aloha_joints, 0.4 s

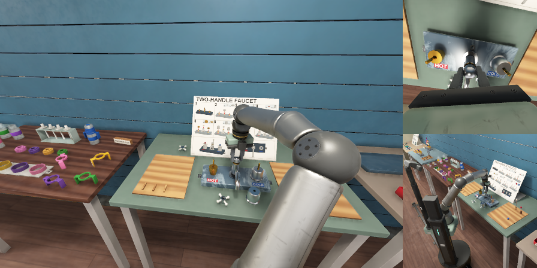R joints -83 -35 -113 91 -32 76 6, 364 -400 134, 1 0 -100, -51 -86 0, 30. Torso joints 377. Base. Camera 3 94 595, 68 -54 -49, -62 -79 0
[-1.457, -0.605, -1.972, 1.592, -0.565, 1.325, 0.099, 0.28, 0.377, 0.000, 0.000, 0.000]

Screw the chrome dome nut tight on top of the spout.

[-1.545, -0.523, -2.147, 1.591, -0.442, 1.277, 0.841, 0.19, 0.377, 0.000, 0.000, 0.000]
